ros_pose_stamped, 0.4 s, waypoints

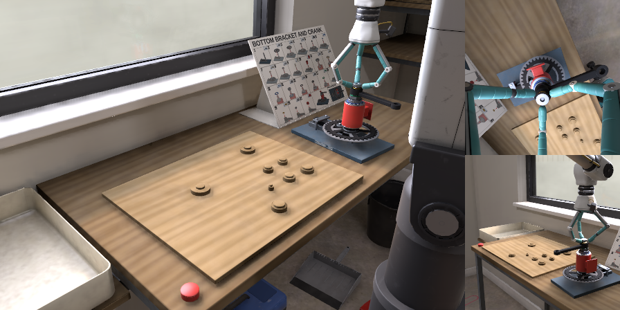R 280 -650 160, 0 0 -100, -30 96 0, 31, tips 0 -21 167, 19 11 167, -19 11 168. Base. Camera 13 477 532, 46 -76 -46, -86 -52 0
pose: {position: {x: 0.2797, y: -0.6504, z: 0.1602}, orientation: {x: 0.150, y: -0.989, z: -0.001, w: 0.001}}
gripper: {position: 0.0307}
thumb: {thumb_x: 0.0000, thumb_y: -0.0213, thumb_z: 0.1671}
index: {index_x: 0.0191, index_y: 0.0111, index_z: 0.1674}
middle: {middle_x: -0.0189, middle_y: 0.0111, middle_z: 0.1676}
base: {forward: 0.0000, left: 0.0000, turn_left: 0.000}

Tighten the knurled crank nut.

pose: {position: {x: 0.2804, y: -0.6505, z: 0.1606}, orientation: {x: 0.611, y: -0.792, z: 0.000, w: -0.001}}
thumb: {thumb_x: 0.0000, thumb_y: -0.0210, thumb_z: 0.1670}
index: {index_x: 0.0191, index_y: 0.0112, index_z: 0.1677}
middle: {middle_x: -0.0192, middle_y: 0.0111, middle_z: 0.1678}
